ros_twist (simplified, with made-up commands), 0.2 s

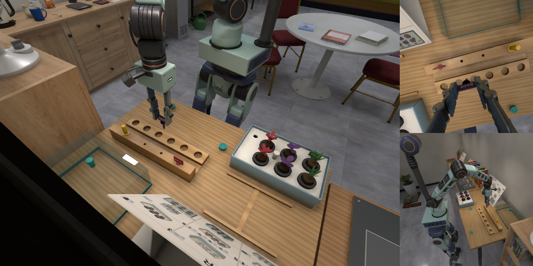R 517 102 206, 1 0 -100, 16 -99 0, 39. Camera 812 505 644, -53 -43 -73, -65 76 3

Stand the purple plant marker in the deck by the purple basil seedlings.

twist: {linear: {x: -0.149, y: 0.181, z: 0.000}, angular: {x: 0.00, y: 0.00, z: 0.00}}
gripper: {position: 0.033}
